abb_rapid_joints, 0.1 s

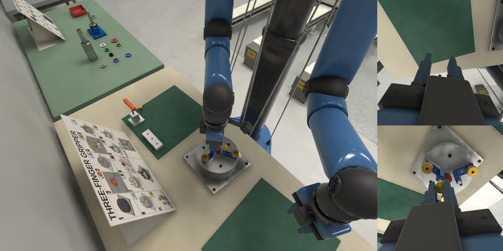R joints -41 24 75 0 -100 94, 457 119 177, 0 1 -100, -79 -62 0, 17. L joints 27 19 93 0 -111 -56, 490 426 223, 0 0 -100, -48 -88 0, 35. Torso joints 834. Base. Camera 730 320 763, -37 -44 -82, -72 69 -5
T_ROB_R: MoveAbsJ [-41.5,24.4,75.3,0.4,-99.5,93.5], vmax, fine, tool0;
T_ROB_R: g_MoveTo 16.8;
T_ROB_L: MoveAbsJ [27.3,18.6,92.6,0.1,-111.2,-56.1], vmax, fine, tool0;
T_ROB_L: g_MoveTo 34.5;
Set_torso [833.9];
Set_base [0.0,0.0,0.0];

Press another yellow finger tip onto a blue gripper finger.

T_ROB_R: g_MoveTo 8.7;
Set_base [0.0,-0.1,0.0];
